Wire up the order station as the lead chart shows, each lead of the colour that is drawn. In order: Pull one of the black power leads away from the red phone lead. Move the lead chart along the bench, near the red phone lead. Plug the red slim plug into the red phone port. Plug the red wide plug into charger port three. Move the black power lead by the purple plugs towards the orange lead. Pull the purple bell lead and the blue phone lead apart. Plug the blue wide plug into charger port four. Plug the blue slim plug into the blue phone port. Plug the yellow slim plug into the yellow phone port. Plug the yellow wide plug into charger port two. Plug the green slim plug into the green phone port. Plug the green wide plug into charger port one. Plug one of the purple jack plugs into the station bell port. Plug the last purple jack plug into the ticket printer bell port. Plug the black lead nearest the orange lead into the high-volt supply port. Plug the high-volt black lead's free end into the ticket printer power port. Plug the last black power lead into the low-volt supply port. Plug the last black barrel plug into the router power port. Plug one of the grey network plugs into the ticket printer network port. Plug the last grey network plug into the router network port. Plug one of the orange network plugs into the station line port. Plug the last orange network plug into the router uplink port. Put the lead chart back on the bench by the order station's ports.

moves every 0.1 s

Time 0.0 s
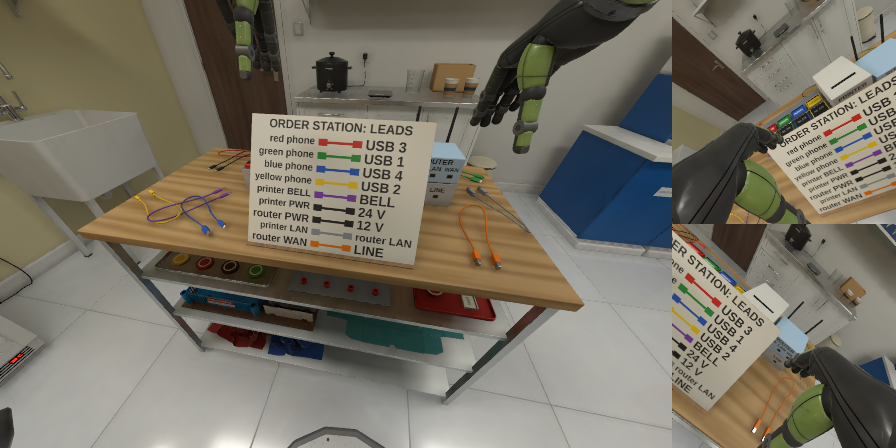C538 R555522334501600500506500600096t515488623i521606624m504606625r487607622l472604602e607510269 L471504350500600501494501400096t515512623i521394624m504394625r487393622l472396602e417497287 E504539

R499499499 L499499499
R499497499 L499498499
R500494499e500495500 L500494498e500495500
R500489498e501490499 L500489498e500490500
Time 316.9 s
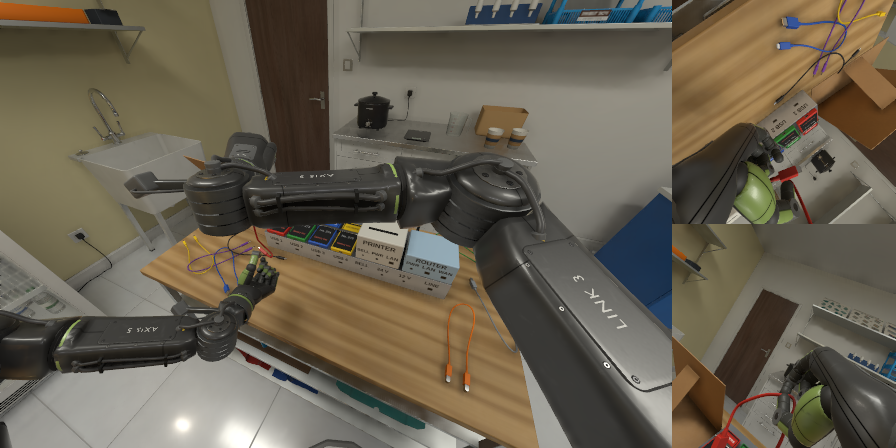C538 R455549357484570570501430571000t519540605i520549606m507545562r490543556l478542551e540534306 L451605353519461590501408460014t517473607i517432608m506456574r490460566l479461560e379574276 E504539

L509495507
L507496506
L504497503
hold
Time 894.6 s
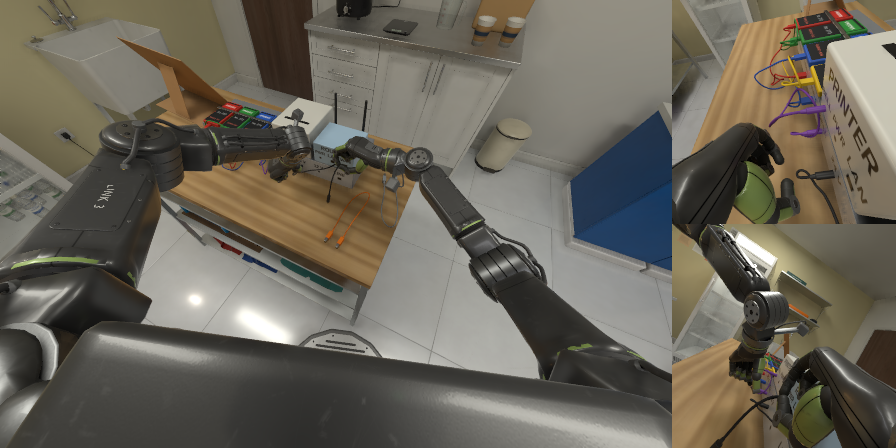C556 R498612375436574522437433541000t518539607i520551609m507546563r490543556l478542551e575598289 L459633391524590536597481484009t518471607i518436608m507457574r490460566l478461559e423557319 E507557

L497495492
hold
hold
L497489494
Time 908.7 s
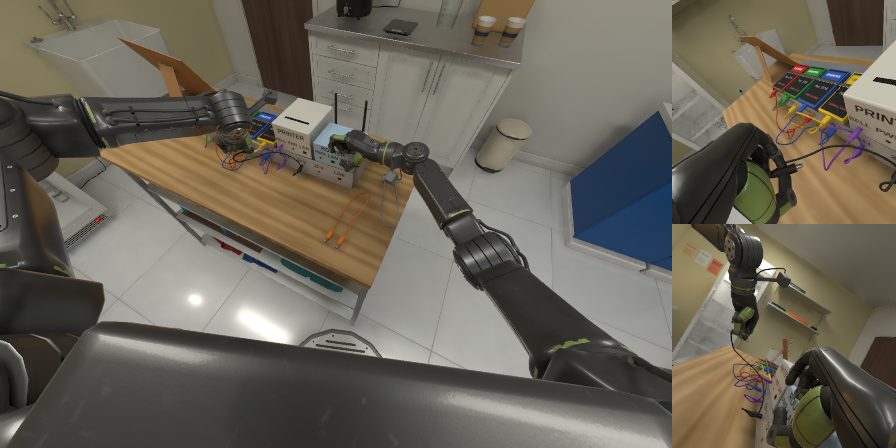C556 R497610381432570521439429536017t517524606i517569608m507544574r490540566l479539559e568595294 L434606381507599514572505431000t518464606i519445608m507455563r490457556l478458551e395540305 E507557

hold
L502498499
hold
hold
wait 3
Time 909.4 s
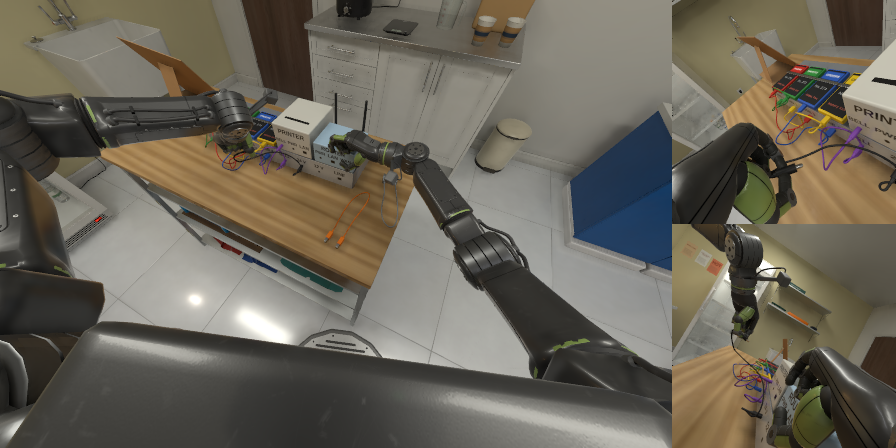C556 R497611381432570521439429537017t517524606i517569608m507544574r490540566l479539559e568595294 L435605381507599514572505431000t518464606i519445608m507455563r490457556l478458551e395540305 E507557

L502502498501495498500
L502507497503489495500
L504512497504483493500
L506516496505480492500
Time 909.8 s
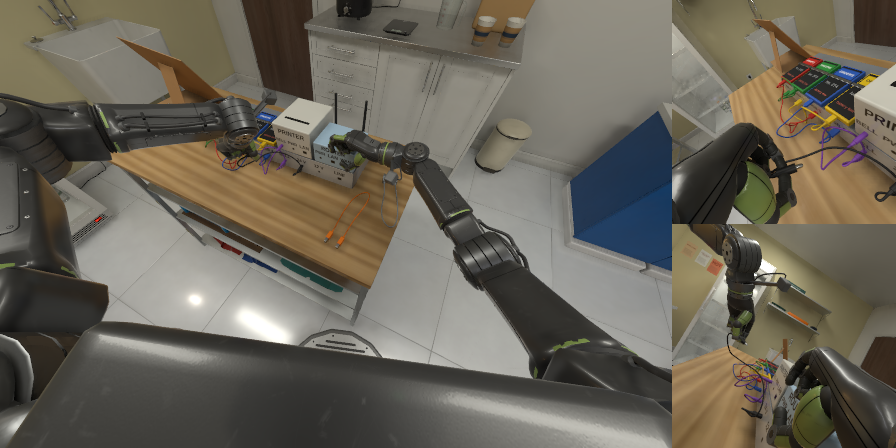C556 R497611381432570521439429537017t517524606i517569608m507544574r490540566l479539559e568595294 L436610381512597520584501446000t518464606i519445608m507455563r490457556l478458551e396542306 E507557

L510521495505481492500
L515523495504484493500e515514511
L519522497503489495500e520513513
L520520500502493497500e520512512
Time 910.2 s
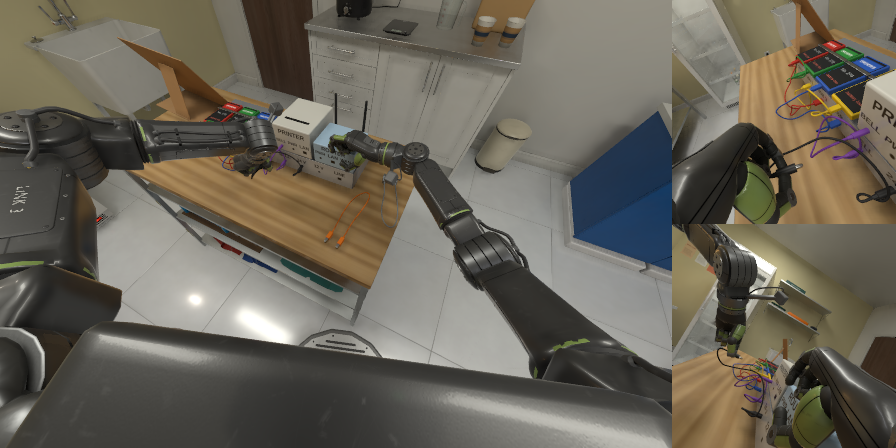C556 R497611381432570521439429536017t517524606i517569608m507544574r490540566l479539559e568595294 L443620380516595529593495464000t518464606i519446608m507455563r490457556l478458551e402548310 E507557

L518516505e520511511
L515513508500499500500e521509511
L513510510
L511507509
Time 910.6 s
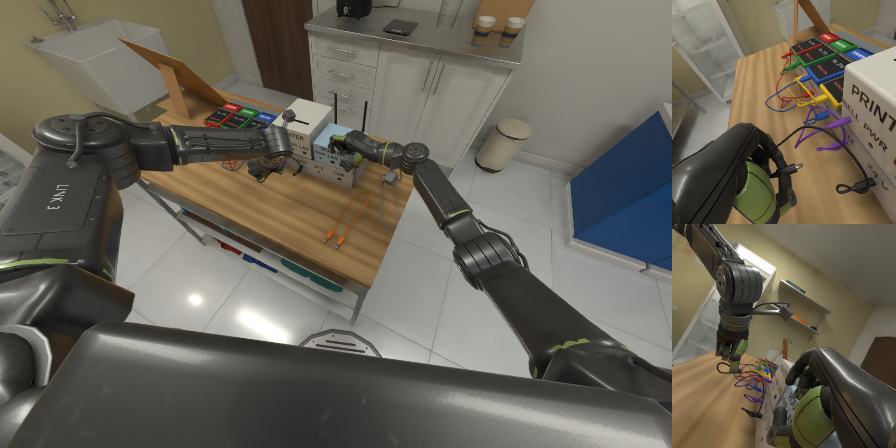C556 R497611381432570521439429537017t517524606i517569608m507544574r490540566l479539559e567595294 L449626385516594529594495466000t518464606i519446608m507455563r490457556l478458551e410552315 E507557

L507503505
Lt504481490
hold
hold
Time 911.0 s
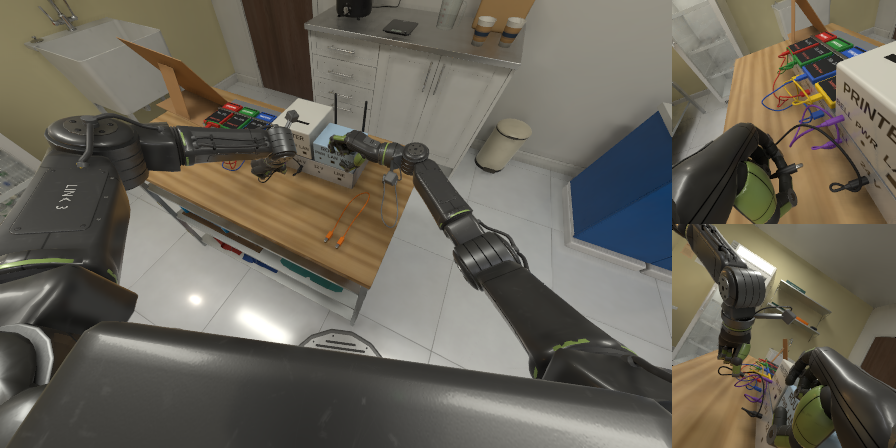C556 R497611381432570521439429536017t517524606i517569608m507544574r490540566l479539559e567595294 L450627386516594529594495466000t518465606i519446607m507455563r490457556l478458551e412553316 E507557

hold
L504498507
L508497515
L511497519
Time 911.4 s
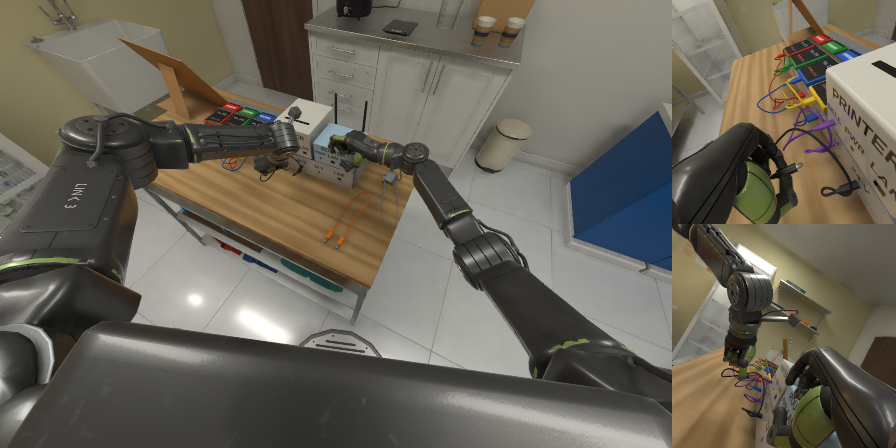C556 R497611381432570521439429537017t517524606i517569608m507544574r490540566l479539559e568595294 L452627390516594529594495466000t519465606i519446607m507455563r490457556l478458551e415554317 E507557

L511497521500499500500
L510497519
L508498514
L506498510
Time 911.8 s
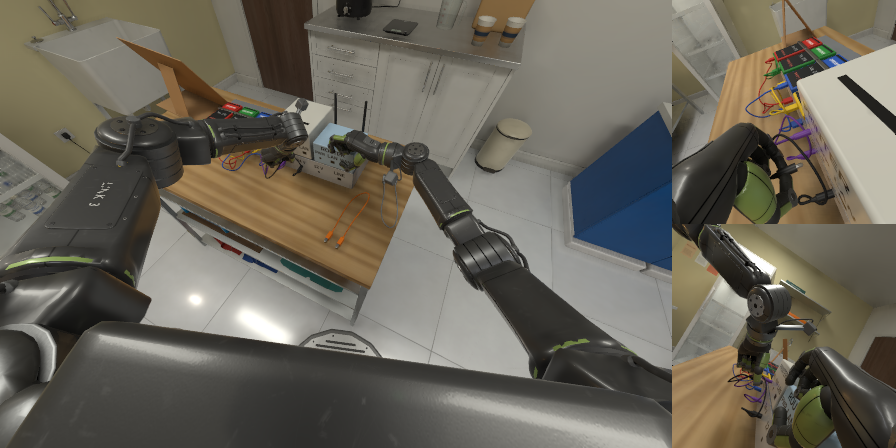C556 R497611381432570521439429537017t517524606i517569608m507544574r490540566l479539559e567595294 L455626398515595529594495467000t519465606i519446607m507455563r490457556l478458551e423556319 E507557

L505498509
L505498508
L505498507
hold
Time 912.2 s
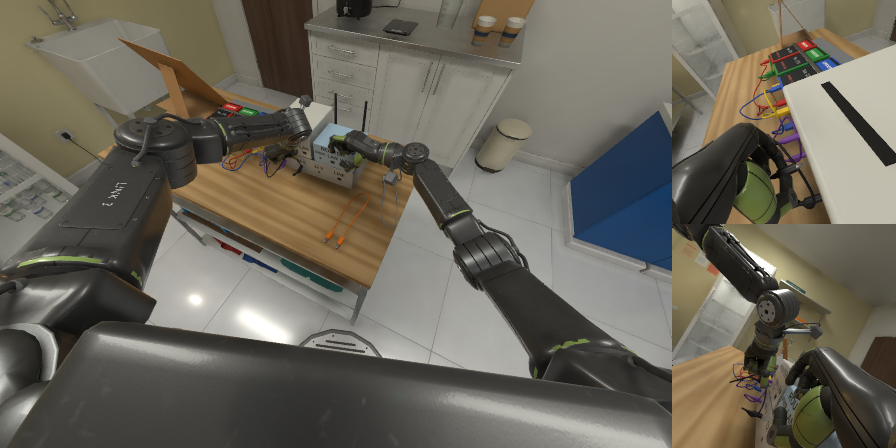C556 R497611381432570521439429537017t517524606i517569608m507544574r490540566l479539559e567595294 L457626402515595529594495467000t519465606i519446607m507455563r490457556l478458551e428557321 E507557

L501498500
hold
hold
hold
Lt503480488
L500499499
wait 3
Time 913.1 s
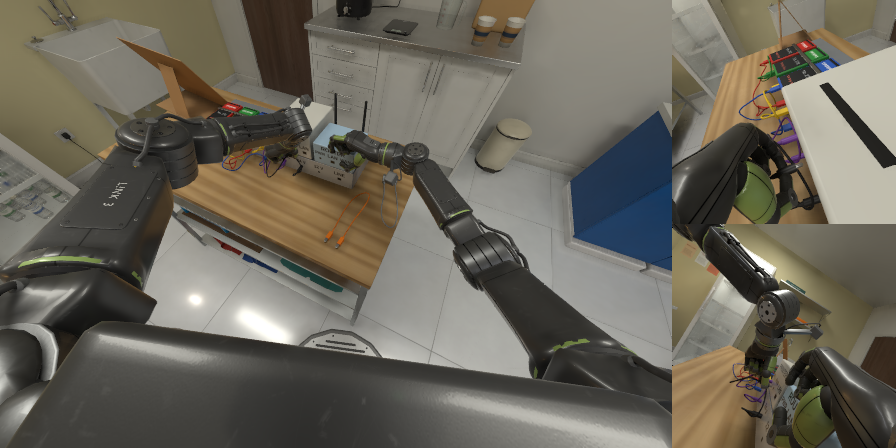C556 R497611381432570521439429537017t517524606i517569608m507544574r490540566l479539559e567595294 L457626402515594529594495467000t519465606i519446607m507455563r490457556l478458551e429557321 E507557

L502499499
L503499499
L502499500
L501499500
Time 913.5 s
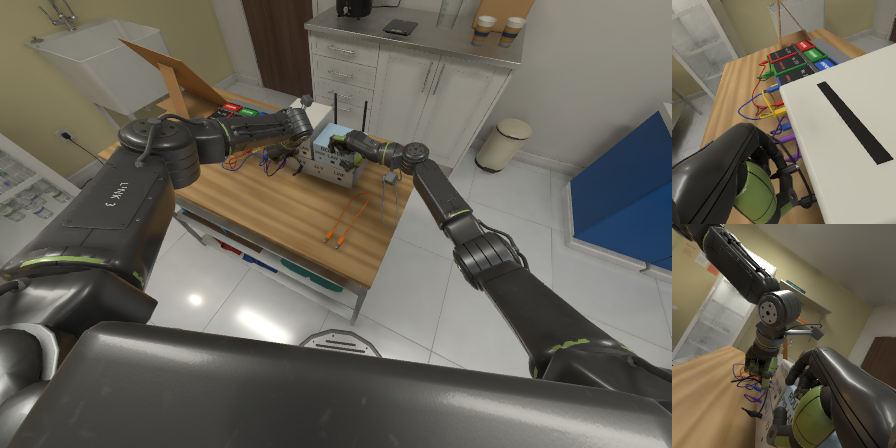C556 R497611381432570521439429537017t517524606i517569608m507544574r490540566l479539559e567595294 L458626402515594529594495467000t519465606i519446607m507455563r490457556l478458551e429557321 E507557

L501499500
L501498500
L501498500
L502499500
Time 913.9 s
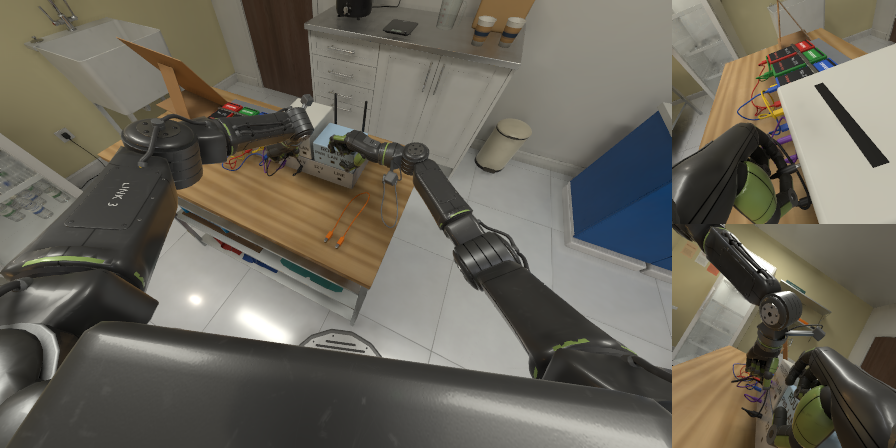C556 R497611381432570521439429537017t517524606i517569608m507544574r490540566l479539559e567595294 L458626403515594529594495467000t519465606i519446607m507455563r490457556l478458551e430557321 E507557

L501499500
hold
L500499500
L501499500
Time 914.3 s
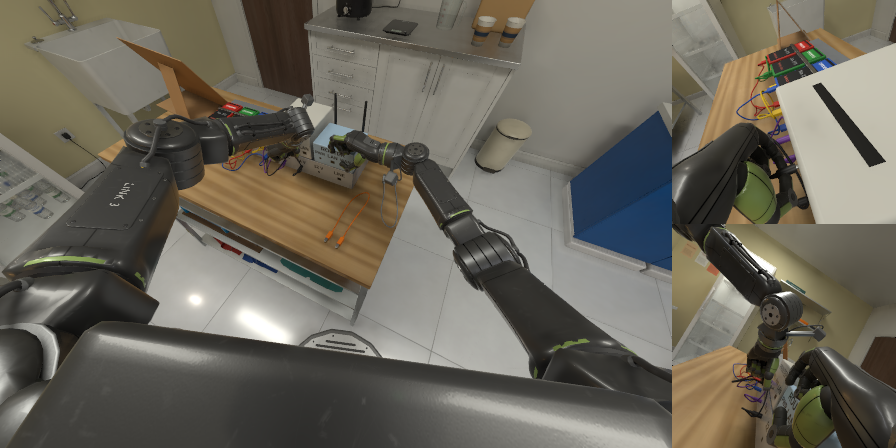C556 R497611381432570521439429537017t517524606i517569608m507544574r490540566l479539559e567595294 L458626404515594529594495467000t518465606i519446607m507455563r490457556l478458551e431558321 E507557

L502498499
L502497499
L501497500
L500497501
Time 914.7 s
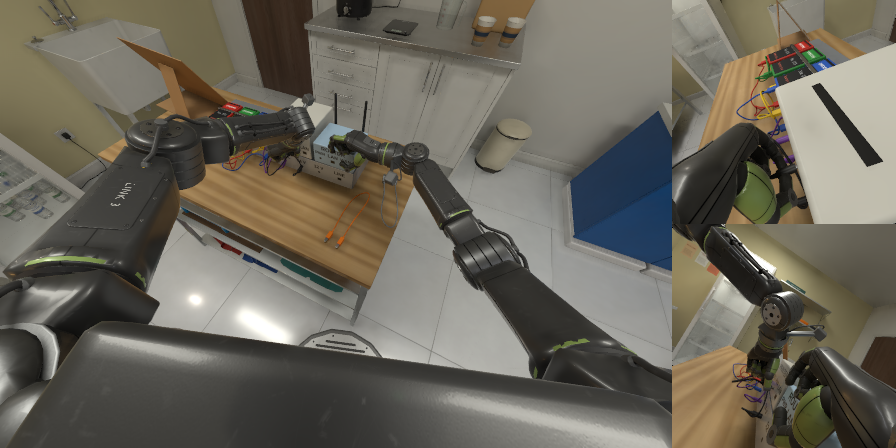C556 R497611381432570521439429537017t517524606i517569608m507544574r490540566l479539559e567595294 L458626404515594529594495467000t518465606i519446607m507455563r490457556l478458551e431558321 E507557

L501498501
L502498501t502479487i504519487
hold
hold
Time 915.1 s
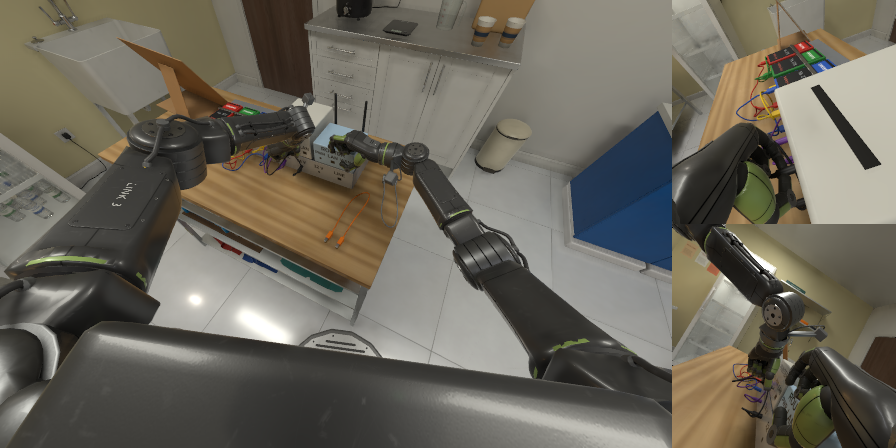C556 R497611381432570521439429536017t517524606i517569608m507544574r490540566l479539559e567595294 L458626404515594529594495467000t517464606i519446608m507455563r490457556l478458551e432558321 E507557

hold
hold
hold
hold
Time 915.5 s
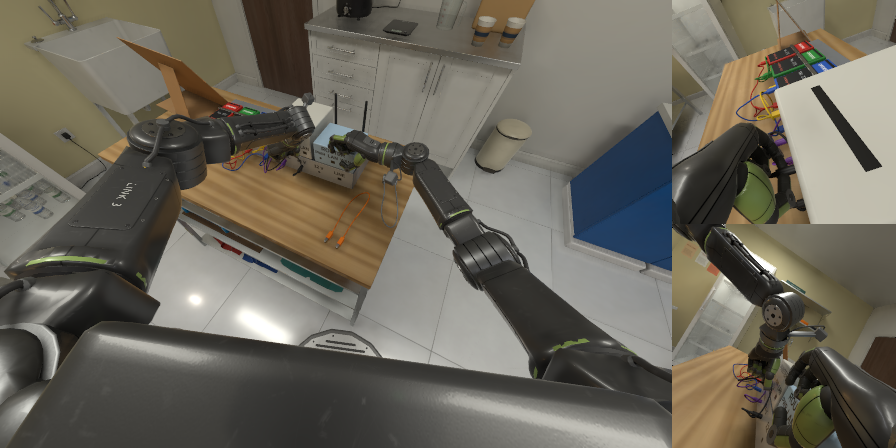C556 R497611381432570521439429536017t517524606i517569608m507544574r490540566l479539559e567595294 L458626404515594529594495467000t517464606i519446608m507455563r490457556l478458551e432558321 E507557

L503498500501499499500
L504498501502497499500
L505498501502496499500
L507498501502496498500
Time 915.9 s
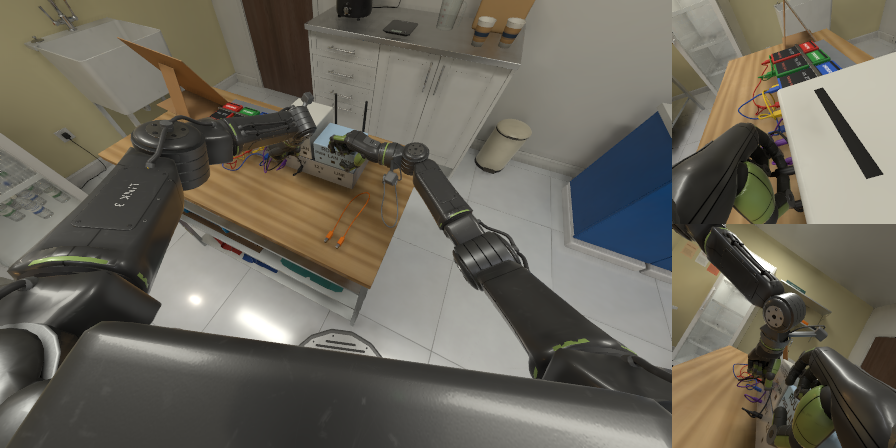C556 R497611382432570521439429536017t517524606i517569608m507544574r490540566l479539559e568595294 L459626405515594532596494472000t516464605i519445608m507455563r490457556l478458551e433558322 E507557

L508498502
L507498502500499499500i505520485
L506498503
L506498503500500500500
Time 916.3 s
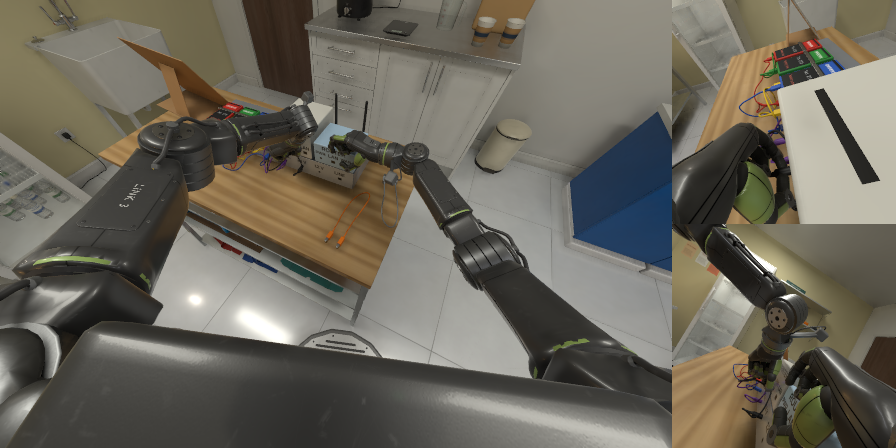C556 R497611382432570521439429536017t517524606i517569608m507544574r490540566l479539559e568595294 L459626406515593532597493475000t515464605i519445608m507455563r490457556l478458551e435559322 E507557

L506497504
L507496504500499499500
L509496504
L509497504
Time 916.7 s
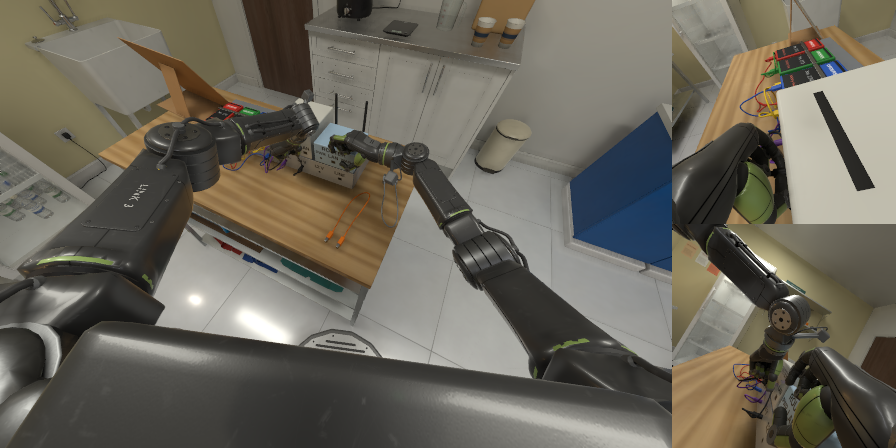C556 R497611382432570521439429536017t517524606i517569608m507544574r490540566l479539559e568595294 L460626407515593532597492477000t514463605i519445608m507455563r490457556l478458551e437559322 E507557

hold
L508498502
L507497501
hold
hold
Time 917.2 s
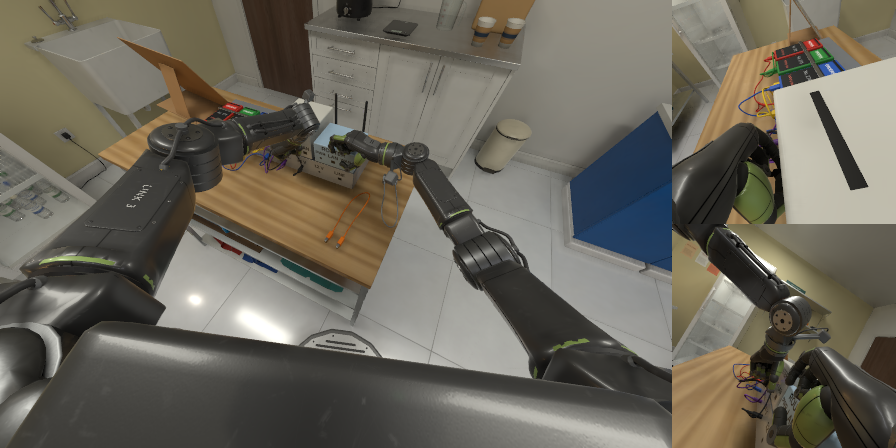C556 R497611382432570521439429536017t517524606i517569608m507544574r490540566l479539559e568595294 L460626407515593532597492477000t514463605i519445608m507455563r490457556l478458551e438560322 E507557

L507496502
hold
L508496502
L507496502t508481489
L505497500e505495502
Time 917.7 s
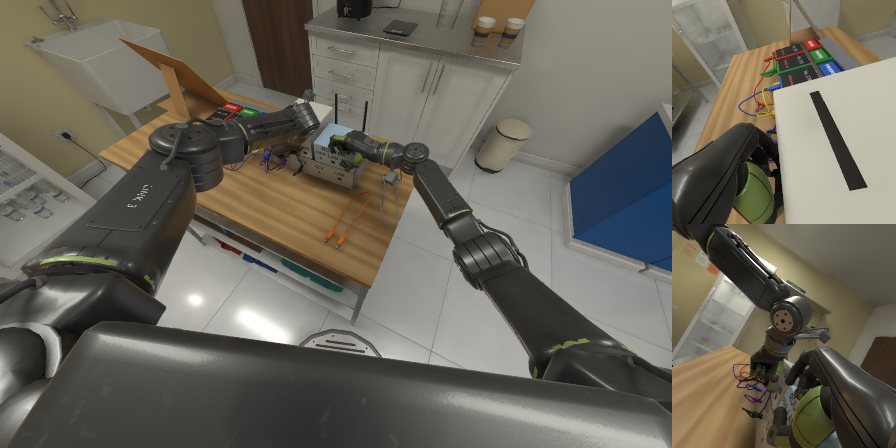C556 R497611382432570521439429536017t517524606i517569608m507544574r490540566l479539559e568595294 L460626407515593532597492477000t514463605i519445608m507455563r490457556l478458551e439560322 E507557

L503498498e501496502
L502498498
L501498498500500500500
L500498497
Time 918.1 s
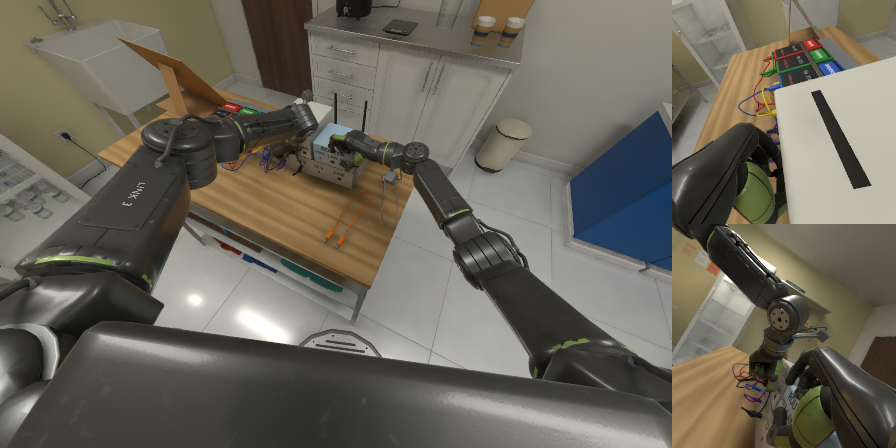C556 R497611382432570521439429537017t517524606i517569608m507544574r490540566l479539559e567595294 L459626406515593533597492477000t515463605i519445608m507455563r490457556l478458551e436558322 E507557

hold
hold
L501498499t505484492i504516489
Lt501495498i501506497
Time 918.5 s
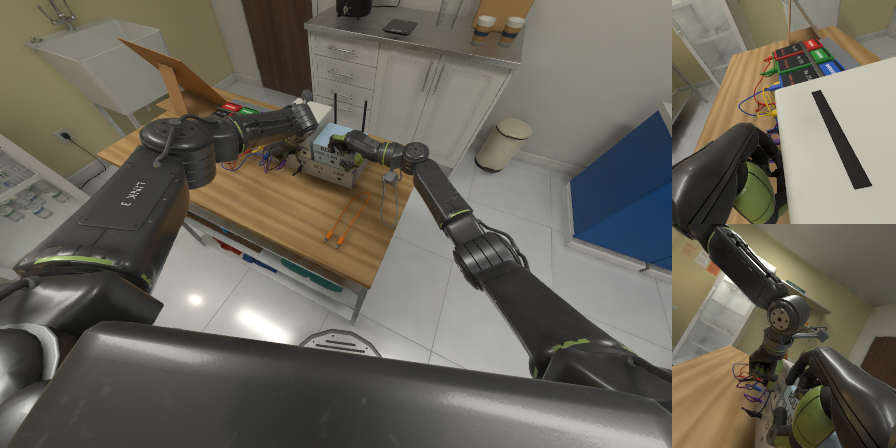C556 R497611381432570521439429536017t517524606i517569608m507544574r490540566l479539559e568595294 L459626406515593533597492477000t516464605i519445608m507455563r490457556l478458551e436558322 E507557

Lt500501500i500499500
Lt500503501i500497500
Lt501505501i500496499
Lt501507500i499492499m500501505r500502504l501502503
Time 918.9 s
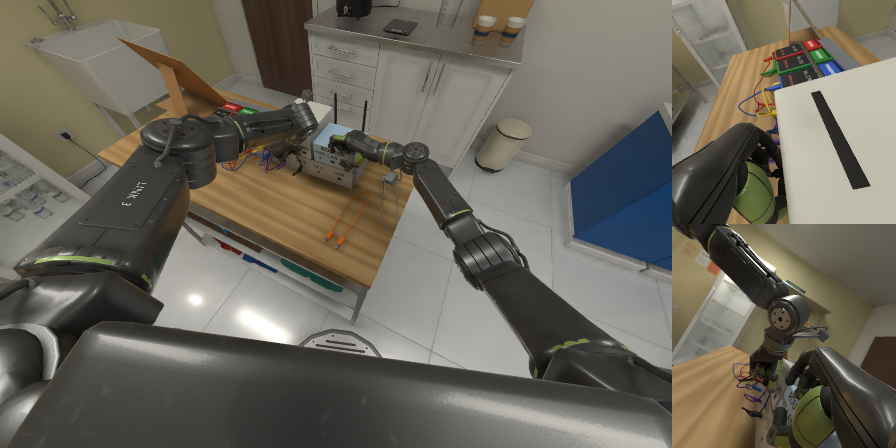C556 R497611381432570521439429537017t517524606i517569608m507544574r490540566l479539559e567595294 L459626406515593533597492476005t516468606i518441608m507455563r490457556l478458551e436558322 E507557

Lt502505500m500502507r500501504l500501503
Lt501500500i499497500m500502507r500502507l501502505
L499498498i500499500m499500506l500501503
L497491494t501498500m499500505r500500503
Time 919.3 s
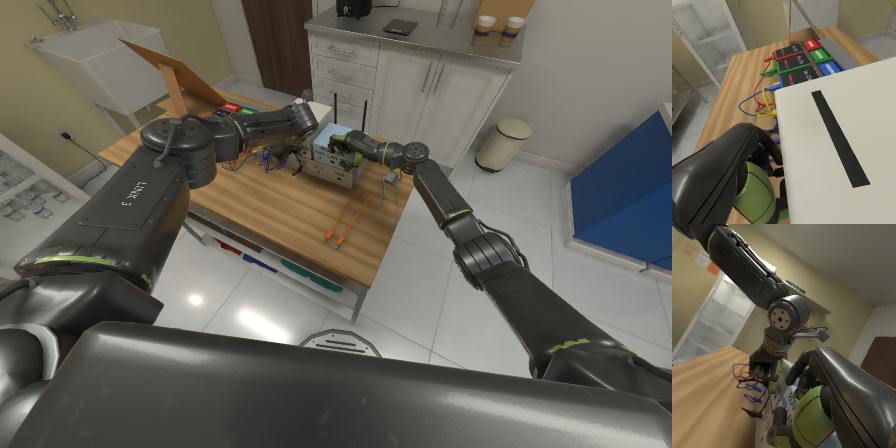C556 R496611381431570521439429536017t517524606i517569608m507544574r490540566l479539559e567595294 L459625406515593533597492477008t517470606i518437608m506457572r490460563l478460556e436558322 E507557

L495484489m500500502r500500502l500500502
L493483484m500500502r500500502
L490487478i500501500r500500502
L489489476l500500502
